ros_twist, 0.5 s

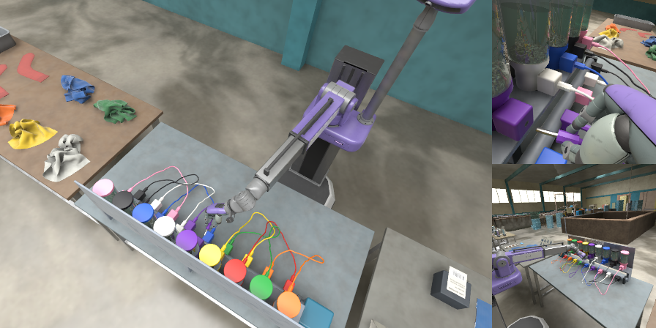R 870 -194 160, 46 3 -89, 7 -100 0, 0, tips 15 39 121, 18 62 122, 7 33 70, -8 28 64, -17 31 56. Base. Camera 1198 125 1309, -50 -26 -83, -54 84 6

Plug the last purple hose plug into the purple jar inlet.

twist: {linear: {x: 0.003, y: 0.000, z: -0.003}, angular: {x: 0.00, y: 0.00, z: 0.00}}
gripper: {position: 0.000}
thumb: {thumb_x: -0.002, thumb_y: -0.014, thumb_z: 0.010}
index: {index_x: -0.002, index_y: 0.016, index_z: 0.006}
middle: {middle_x: 0.000, middle_y: 0.000, middle_z: 0.000}
ring: {ring_x: 0.000, ring_y: 0.000, ring_z: 0.000}
little: {little_x: 0.000, little_y: 0.000, little_z: 0.000}
cmd_vel: {linear: {x: 0.000, y: 0.000}, angular: {z: 0.000}}
